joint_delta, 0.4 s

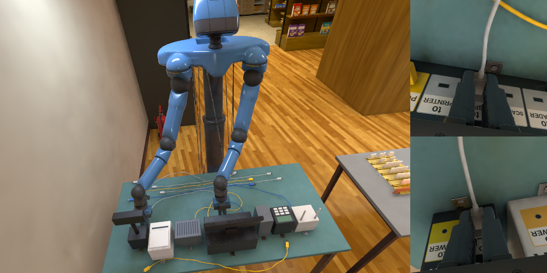R joints 33 30 48 13 -61 -37, 580 -498 52, 37 0 -93, 1 100 0, 14. L joints -32 30 49 -13 -61 36, 585 -56 49, 37 0 -93, 1 100 1, 14. Torso joints 802. Base. Camera 1207 -173 1195, -76 6 -64, 11 99 -5

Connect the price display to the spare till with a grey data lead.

R502481538505496499486 L500485532499497500486 B502500502
